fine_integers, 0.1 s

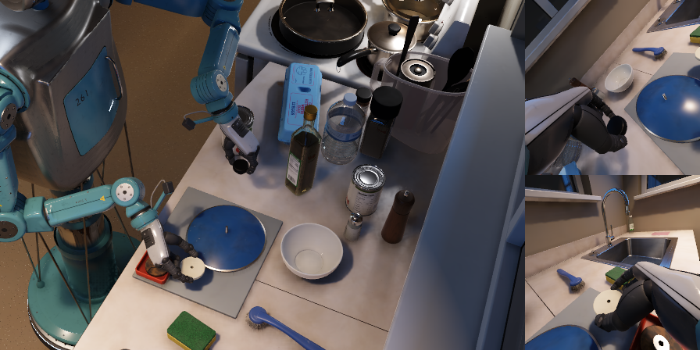R 458 -222 73, 75 17 -64, 23 -97 1, 34, tips 16 14 124, 16 82 125, 7 44 64. L 480 45 147, 0 0 -100, -98 21 0, 21, tips 14 -22 124, 15 -71 125, 6 -45 63. Camera 814 -1000 1448, -16 61 -77, 94 33 6
45765,-22200,7335,-27520,-3337,-12819,3377,1573,1439,12442,1550,8238,12518,667,4395,6397,47970,4477,14731,19760,-24404,-36,2056,1400,-2195,12447,1550,-7051,12528,643,-4451,6276

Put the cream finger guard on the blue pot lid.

46294,-20233,8735,-26745,-5157,-12474,1925,1668,2442,12340,1633,7102,12428,667,4495,6297,47971,4483,14752,19757,-24404,-36,547,1507,-3883,12054,1716,-5557,12207,645,-4457,6272
